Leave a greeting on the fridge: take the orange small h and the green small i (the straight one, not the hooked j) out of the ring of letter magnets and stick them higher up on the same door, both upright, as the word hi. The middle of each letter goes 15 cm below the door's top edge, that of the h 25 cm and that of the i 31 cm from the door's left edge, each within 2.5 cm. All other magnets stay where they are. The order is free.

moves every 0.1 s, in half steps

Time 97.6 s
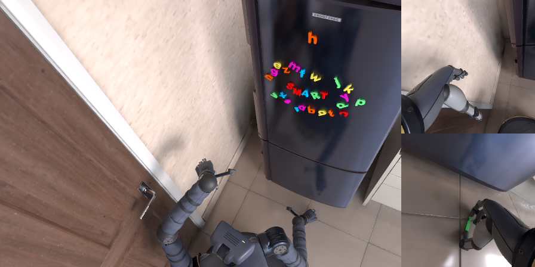C561 R561999396500600500581500559024t516519607i516573608m506543574r490540565l479539559e533999310 L443867390500600500528500404096t515512623i521394624m504394625r487393622l472396602e394863328

Rt500502499l501500497
Rm500500497r500501498l501500498
hold
hold
hold
R500498500i500498500
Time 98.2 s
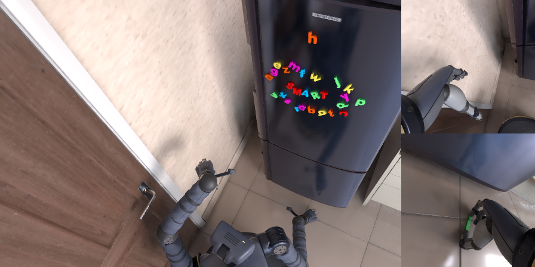C561 R561999396500600500581500559024t516520606i516574607m506543570r490541562l479540556e533999310 L443867390500600500528500404096t515512623i521394624m504394625r487393622l472396602e394863328

R500494500t500500501
R500492500m500500501
R500492500
R500490500t500500499r500500501
R500490500l500500501
